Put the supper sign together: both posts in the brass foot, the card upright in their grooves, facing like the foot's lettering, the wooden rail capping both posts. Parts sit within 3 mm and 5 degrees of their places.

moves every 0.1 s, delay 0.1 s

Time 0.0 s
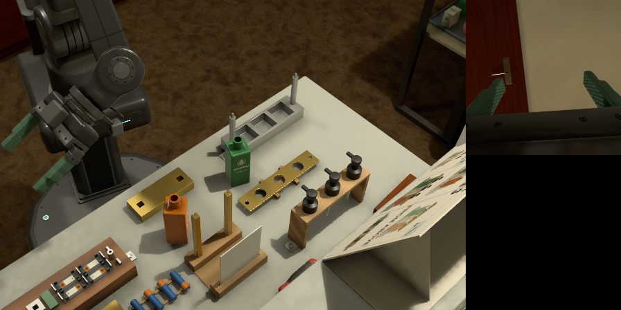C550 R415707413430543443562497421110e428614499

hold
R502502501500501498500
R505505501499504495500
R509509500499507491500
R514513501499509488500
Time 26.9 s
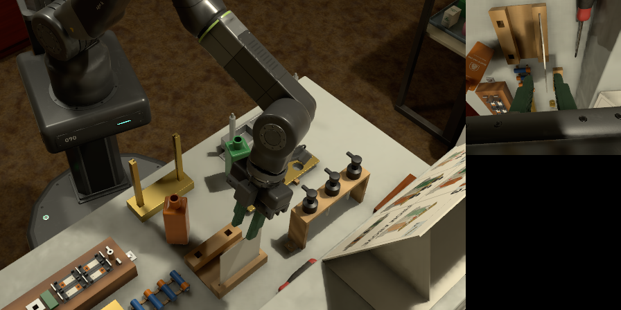C550 R509744407476594478567500426028e472639478

R494517497
R492523495500501500500
R493523495
R494519496
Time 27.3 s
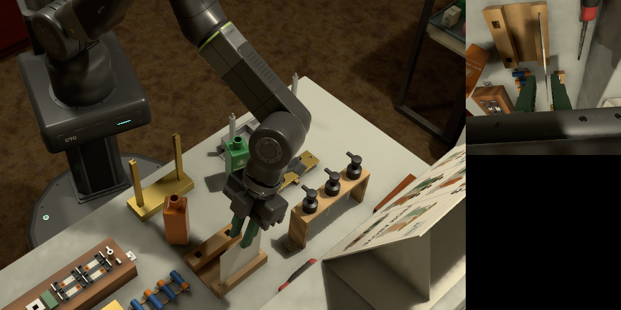C550 R506753405475594478566500425020e474642474

R495513498
R496506499
hold
hold
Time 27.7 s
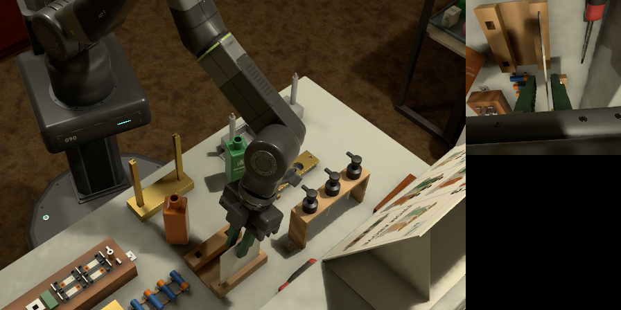C550 R505757404475594478566500425020e475644473

R499499501500500500480
hold
hold
hold
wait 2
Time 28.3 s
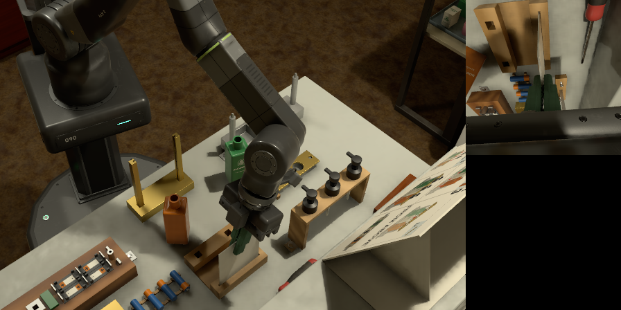C550 R505757404475594478566500425001e475644473

R499499500
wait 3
R499490501
R499479501
R499468501
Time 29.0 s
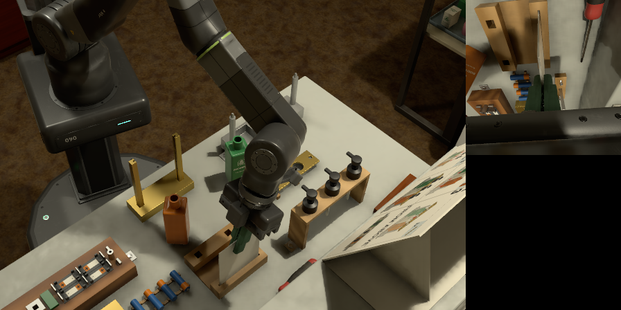C550 R505753404475594478566500425001e474642474

R498461502
R493457508
R486455515
R477460524
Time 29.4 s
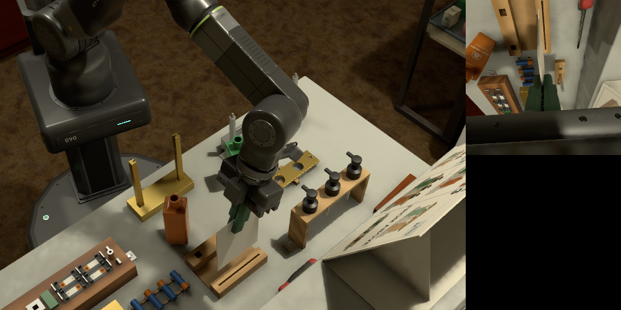C550 R502736407475594478566500425001e466633480

R472466531500501500500
R469470534
R469470534
R469470534
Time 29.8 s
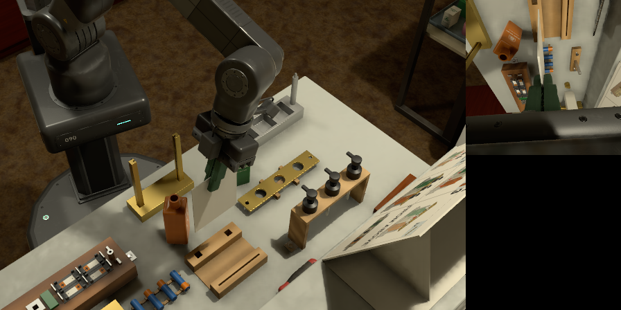C550 R490722421476594478566499425001e452621493

R470470535
R469472536
R468476536
R466483538
